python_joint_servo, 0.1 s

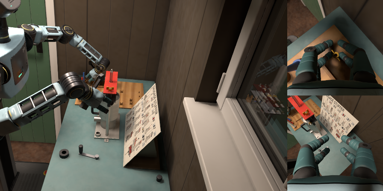R joints 81 74 -55 98 -70 75 -114, 534 -290 1219, 46 54 -71, 76 -64 0, 28, tips 19 -22 131, 19 22 131, -19 22 131, -19 -23 131. L joints 72 56 -110 65 -101 85 66, 387 517 816, -44 37 -82, 64 77 0, 9, tips 19 13 131, 19 -12 131, -19 -15 131, -19 19 132. Torso joints 751. Base. Camera 571 -1144 1870, 11 82 -57, 99 -4 13
right.servo_j([1.413, 1.286, -0.956, 1.713, -1.228, 1.317, -1.989])
right.gripper.move(0.028)
right.move_thumb(0.019, -0.022, 0.131)
right.move_index(0.019, 0.022, 0.131)
right.move_middle(-0.019, 0.022, 0.131)
right.move_ring(-0.019, -0.023, 0.131)
left.servo_j([1.251, 0.980, -1.918, 1.142, -1.770, 1.481, 1.146])
left.gripper.move(0.009)
left.move_thumb(0.019, 0.013, 0.131)
left.move_index(0.019, -0.012, 0.131)
left.move_middle(-0.019, -0.015, 0.131)
left.move_ring(-0.019, 0.019, 0.132)
torso.move(0.751)
base.move(0.000, 0.000, 0.000)

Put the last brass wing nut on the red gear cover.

right.gripper.move(0.029)
right.move_middle(-0.019, 0.023, 0.131)
left.servo_j([1.249, 0.977, -1.918, 1.137, -1.766, 1.482, 1.142])
left.gripper.move(0.000)
left.move_thumb(0.019, 0.008, 0.131)
left.move_index(0.019, -0.006, 0.131)
left.move_middle(-0.019, -0.011, 0.131)
left.move_ring(-0.019, 0.012, 0.131)
